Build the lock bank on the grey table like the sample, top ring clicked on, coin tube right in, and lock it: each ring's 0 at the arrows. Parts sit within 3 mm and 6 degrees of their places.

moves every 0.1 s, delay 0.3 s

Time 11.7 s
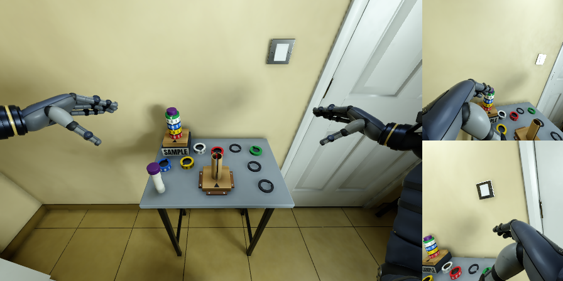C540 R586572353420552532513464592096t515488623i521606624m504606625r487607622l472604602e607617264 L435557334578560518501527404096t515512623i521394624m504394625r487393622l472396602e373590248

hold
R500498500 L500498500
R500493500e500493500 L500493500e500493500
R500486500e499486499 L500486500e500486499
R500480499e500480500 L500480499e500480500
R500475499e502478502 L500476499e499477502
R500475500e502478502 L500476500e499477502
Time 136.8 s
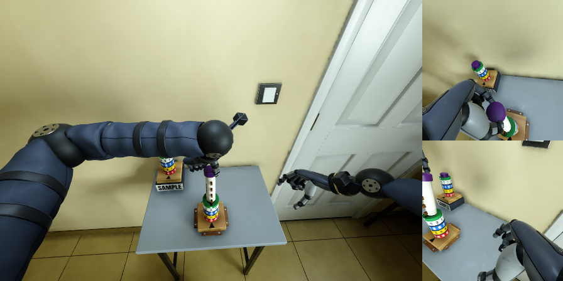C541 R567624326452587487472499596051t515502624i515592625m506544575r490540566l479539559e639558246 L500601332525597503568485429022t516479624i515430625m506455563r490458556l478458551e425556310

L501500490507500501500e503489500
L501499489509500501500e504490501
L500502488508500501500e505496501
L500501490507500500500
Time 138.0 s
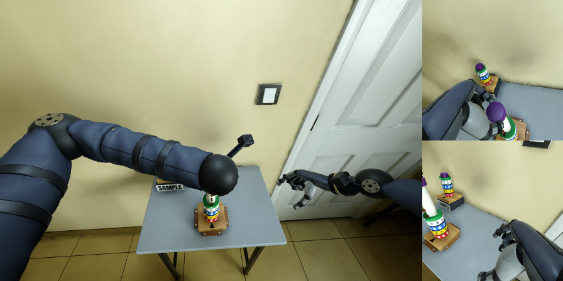C541 R567625326452587487472499596051t515502624i515592625m506544575r490540566l479539559e640558246 L500603326523595522569500427022t516479624i515430625m506455563r490458556l478458551e429550310

L499516500500497499500
L500511500
L500504500500499500500
hold
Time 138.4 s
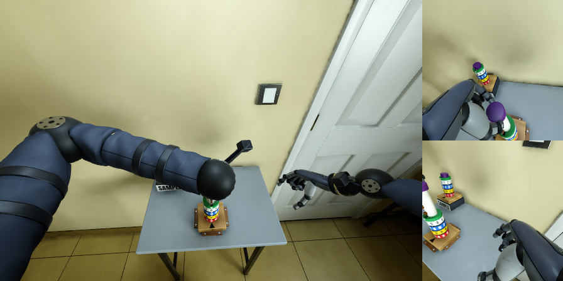C540 R567624326452587487472499596051t515502624i515592625m506544575r490540566l479539559e640558246 L501607326524595521567500426022t516479624i515430625m506455563r490458556l478458551e428553310

hold
L500504500t500481495i502520494r500499500
L500510500500501500500
L500515500e501504500
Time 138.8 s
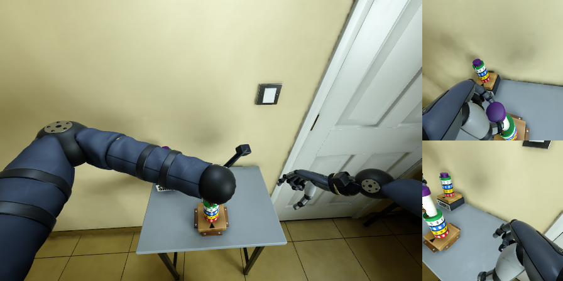C541 R567625326452587487472499596051t515502624i515592625m506544575r490540566l479539559e640558246 L500610326524595522569500427022t516479624i515430625m506455563r490458556l478458551e429555310

L499517500500499500500
L500510500
L500503499
hold
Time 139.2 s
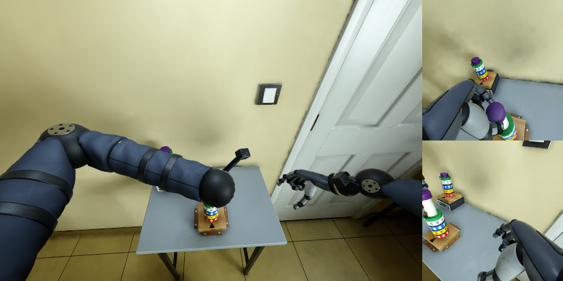C541 R567625326452587487472499596051t515502624i515592625m506544575r490540566l479539559e640558246 L501615326524595522568500427022t515479624i514430625m506455563r490457556l478458551e429557310

hold
L500505500500503500500
L500511500500504500500
L499515500500500500500
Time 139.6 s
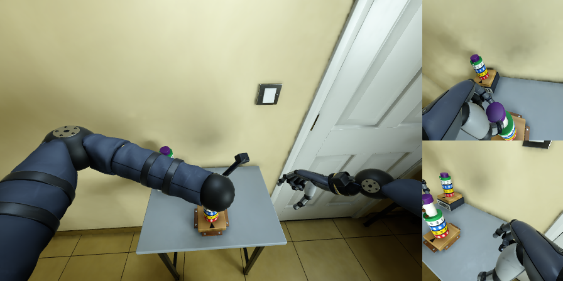C541 R567625326452587487472499596051t515502624i515592625m506544575r490540566l479539559e640558246 L501617326524595522569500427022t515479624i514430625m506455563r490457556l478458551e430558311

L499517500500497500500
L500511500
hold
hold
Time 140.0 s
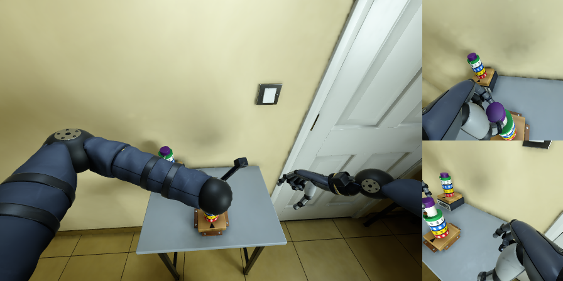C540 R567625326452587487472499596051t515502624i515592625m506544575r490540566l479539559e640558246 L501621326524595521567500426022t515479624i514430625m506455563r490457556l478458551e429561310

hold
hold
L500504500500502500500
L499510500500503500500
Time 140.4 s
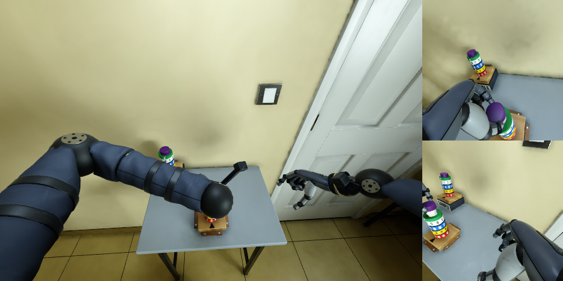C540 R567625326452587487472499596051t515502624i515592625m506544575r490540566l479539559e640558246 L501624326524595522568500427022t515480624i514430625m506455563r490457556l478458551e430563310

L499515500500500500500e501505500
L500517500500496500500
L500511500
hold
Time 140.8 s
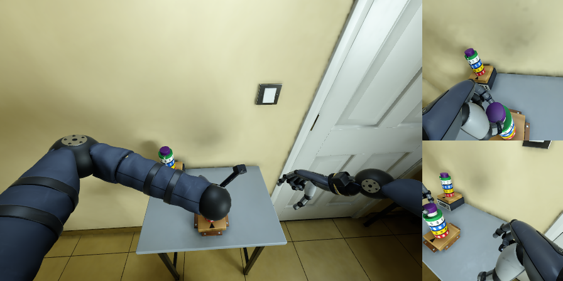C540 R567625326452587487472499596051t515502624i515592625m506544575r490540566l479539559e640558246 L500627326524595521567500425022t515480624i514430625m506455563r490457556l478458551e430564310

hold
R489508499499506502500t500501500 Lt500485497i503515497
R477515497498512503500i500499500 Lt500495499i501505499
R472516496499513504500 L499502499t500501500i500499500
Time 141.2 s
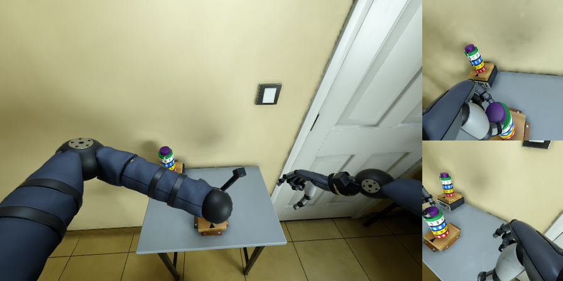C540 R567624326452587487472499596051t515502624i515592625m506544575r490540566l479539559e640558247 L501631327524595522569500428022t515480624i514430625m506455563r490457556l478458551e431566310

R472515496500513505500 Lt500502500i499498500
R470517495500514505500e493542499 L499500500t500503500i500497500
R468518495500515505500e488555495 L499496500t500503500i500496500
R468519495500516505500 L499491499t500512500i500487500m500501505r500502503l501502502
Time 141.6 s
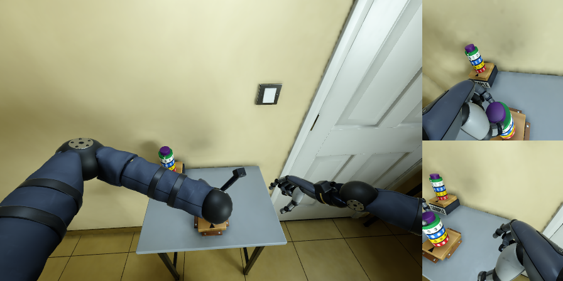C540 R558630325446584493488500599050t515503624i515591625m506544575r490540566l479539559e639564248 L500631326524595522569500428025t515482624i515429625m506455563r490457556l478458551e431566310

R467519496501516505500 L498486498t500515500i500483500m500501506r500501503l501503503
R467520495502517505500 L488488497501504500500i500486500m500500506r500502506l500501504
R467519495502517505500 L473495496501510499500t500505500m500500506r500501505l500501503
R466519494502516505500 L462499495502514497500m500500505r500500504e446487484
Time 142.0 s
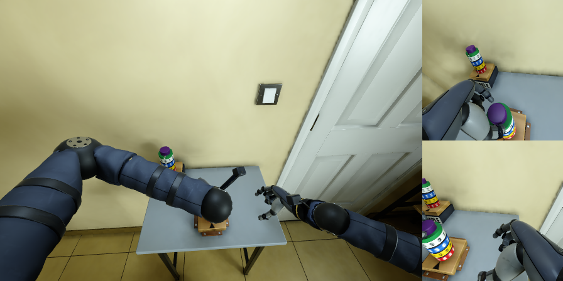C541 R543639323439579506511501599050t515503624i515591625m506544575r490540566l479539559e634587246 L500629326524595522569500428038t515490624i514419625m506456566r490458558l479460552e431565310

R464519494502515505500 L456499495502517496500m500500504r500500502l500500502e435485474
R465520494502516505500e441545472 L454499495502518497500r500500502l500500502e429485463
R466520494503516504500e438539471 L454499494502518497500r500500502e429487452
R470517495503514504500e442527473 L455498494501519496500r500500502l501500502e432488441
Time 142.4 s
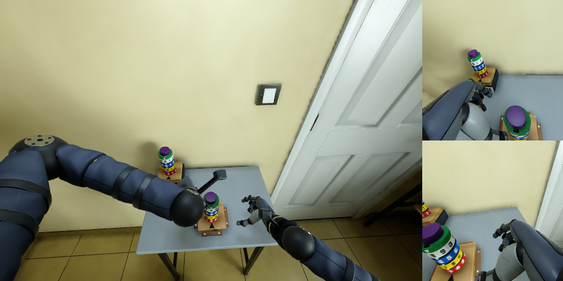C541 R530646321437574522533500595050t515503624i515591625m506544575r490540566l479539559e615616235 L490627324528594521559500419051t515498624i515409625m506456572r490459563l478461556e415561306

R475513496502512503500e451516478 L455498495501519496500e438490432
R479510500501508502500 L454499495501518496500e447498424
R482508506 L455500495500518496500l500500501e456506420
R486507510 L458500496500517496500e472506428
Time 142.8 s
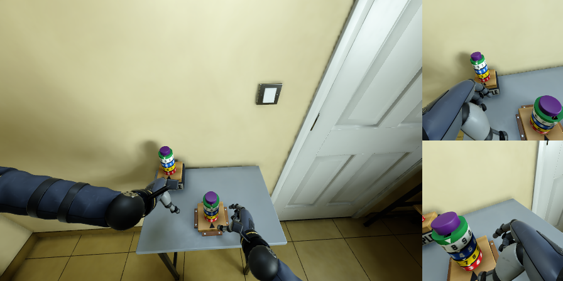C541 R515655319439568540555500583050t515503624i515591625m506544575r490540566l479539559e589631223 L468625321539591512530500405051t515498624i515408625m506456574r490459566l479461558e385555286

R489506510 L464499497500515497500
R490506509 L468499497500513497500
R492504507 L471499497500512497500
R494502504e500502509 L474499498501511498500
